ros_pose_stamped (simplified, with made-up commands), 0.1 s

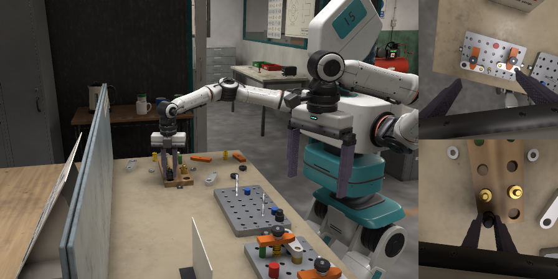R 593 -347 897, 0 0 -100, -88 48 0, 27. L 500 360 1126, 0 0 -100, 17 -99 0, 128. Base. Camera 1066 963 1476, -42 -86 -30, -90 44 0
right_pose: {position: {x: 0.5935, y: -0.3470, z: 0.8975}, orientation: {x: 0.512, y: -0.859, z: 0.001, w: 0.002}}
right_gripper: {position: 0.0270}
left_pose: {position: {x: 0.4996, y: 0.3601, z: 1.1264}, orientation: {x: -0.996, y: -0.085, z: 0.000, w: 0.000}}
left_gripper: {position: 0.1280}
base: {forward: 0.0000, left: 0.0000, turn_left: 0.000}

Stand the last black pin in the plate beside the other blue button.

right_pose: {position: {x: 0.5808, y: -0.3338, z: 0.9225}, orientation: {x: 0.512, y: -0.859, z: 0.000, w: 0.002}}
right_gripper: {position: 0.0000}
left_pose: {position: {x: 0.4992, y: 0.3603, z: 1.1265}, orientation: {x: -0.996, y: -0.085, z: 0.000, w: 0.000}}
base: {forward: -0.0002, left: 0.0000, turn_left: 0.000}
